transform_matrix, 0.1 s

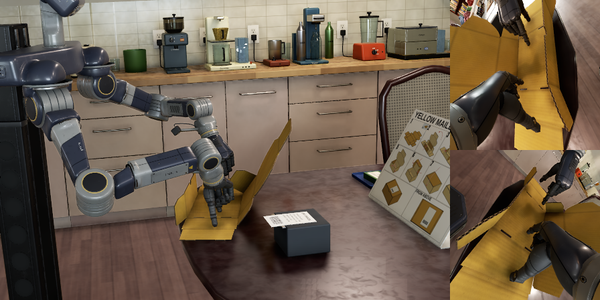R 498 -115 763, 11 0 -99, 1 100 0, 71, tips 16 -12 122, 15 105 124, 6 44 74, -10 40 66, -21 39 60. L 477 139 796, 7 20 -98, -51 85 13, 71, tips 15 13 123, 16 -103 125, 6 -43 74, -10 -40 66, -21 -39 60. Base. Camera 701 -1775 1368, -10 97 -24, 99 9 -4
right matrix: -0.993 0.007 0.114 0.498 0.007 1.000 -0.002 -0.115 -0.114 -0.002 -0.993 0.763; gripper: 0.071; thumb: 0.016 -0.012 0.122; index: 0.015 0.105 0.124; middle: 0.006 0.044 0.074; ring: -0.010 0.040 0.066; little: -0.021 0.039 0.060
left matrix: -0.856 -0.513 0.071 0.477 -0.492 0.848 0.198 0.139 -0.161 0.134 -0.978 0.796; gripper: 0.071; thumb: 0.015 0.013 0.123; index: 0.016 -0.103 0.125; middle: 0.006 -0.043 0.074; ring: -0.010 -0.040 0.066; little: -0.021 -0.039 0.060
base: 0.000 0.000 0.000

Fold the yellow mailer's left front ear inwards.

right matrix: -0.994 -0.003 0.105 0.498 -0.006 0.999 -0.033 -0.117 -0.105 -0.034 -0.994 0.748; gripper: 0.056; thumb: 0.013 -0.008 0.122; index: 0.019 0.092 0.127
left matrix: -0.904 -0.425 -0.042 0.458 -0.426 0.890 0.164 0.185 -0.033 0.167 -0.985 0.797; thumb: 0.015 0.012 0.123; index: 0.016 -0.106 0.123; little: -0.021 -0.039 0.059
